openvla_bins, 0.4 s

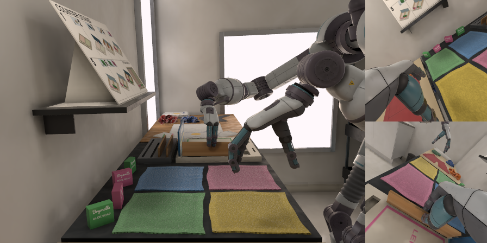R 136 96 1329, 1 98 20, -6 20 -98, 3, tips 21 46 152, 29 69 154, 6 70 154. L 202 102 716, 4 98 18, 100 -3 -7, 119, tips 21 14 152, 30 -130 154, 6 -130 154. Base. Camera 434, -4 -98 -18

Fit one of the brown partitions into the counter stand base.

129 131 128 128 128 128 0 128 128 128 128 128 128 128 128 128 128 128 128 128 128 128 255 128 128 128 128 128 128 128 128 128 128 128 128
